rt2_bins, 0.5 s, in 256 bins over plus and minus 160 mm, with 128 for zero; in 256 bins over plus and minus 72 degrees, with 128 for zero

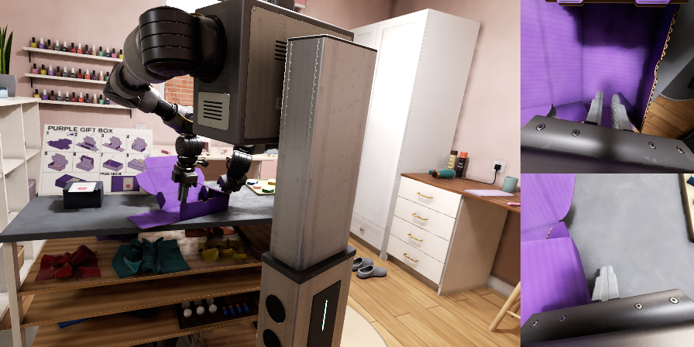R 488 -171 842, 56 -16 -81, -7 -99 15, 0. L 476 41 860, 19 -1 -98, -98 8 -19, 16. Base. Camera -510 582 1238, 71 -67 -23, -67 -74 9

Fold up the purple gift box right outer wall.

0 128 125 125 139 127 128 254 128 128 128 128 128 128 219 128 128 128
